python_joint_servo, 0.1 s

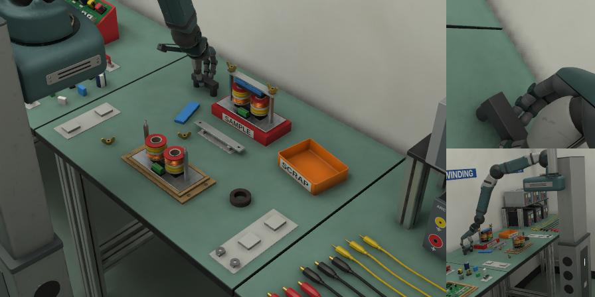R joints -21 93 66 -15 -4, 630 237 42, 2 -4 -100, 91 42 0, 29, tips 15 25 124, 24 69 126, 7 69 125. Torso joints 935. Base. Camera -419 -1095 1136, 50 60 -62, 76 -65 -1
arm.servo_j([-0.374, 1.615, 1.144, -0.264, -0.071])
arm.gripper.move(0.029)
arm.move_thumb(0.015, 0.025, 0.124)
arm.move_index(0.024, 0.069, 0.126)
arm.move_middle(0.007, 0.069, 0.125)
torso.move(0.935)
base.move(0.000, 0.000, 0.000)

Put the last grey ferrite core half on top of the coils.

arm.servo_j([-0.386, 1.613, 1.157, -0.292, -0.252])
arm.move_thumb(0.016, 0.025, 0.124)
arm.move_index(0.023, 0.069, 0.126)
